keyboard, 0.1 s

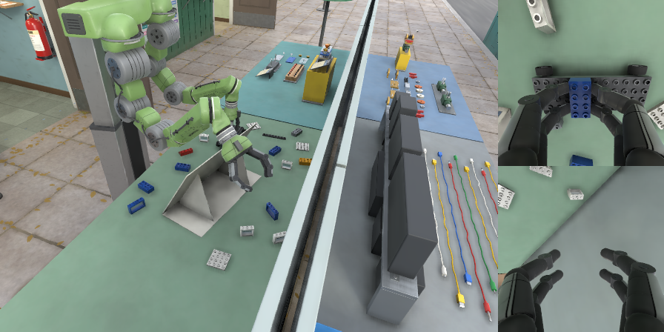R 53 602 711, 59 67 -45, 78 -34 52, 60, tips 18 -38 146, 18 38 147, -18 38 147, -18 -38 147. L -57 830 1346, -1 100 -3, 38 3 93, 25, tips 19 19 145, 18 -22 146, -18 -21 146, -18 20 145. Base. Camera 880, 3 61 79, 100 -5 0

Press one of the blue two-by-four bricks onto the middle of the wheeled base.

R> x1 L> x12 thumb 0 4 1 index 0 -6 2 middle 0 -6 2 ring 0 6 2
